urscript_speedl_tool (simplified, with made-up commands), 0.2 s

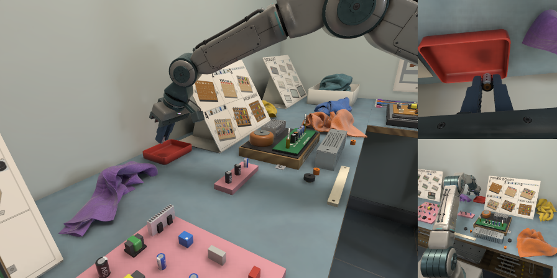R -148 233 664, -41 87 29, -58 -1 -81, 15. Base. Camera 1105, -1 35 94, 100 4 0

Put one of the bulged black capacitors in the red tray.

speedl(in_tool([-0.009, -0.009, 0.108, 0.00, 0.00, 0.00]), a=5)
rq_move(232)
set_base([0.000, 0.000, 0.00])
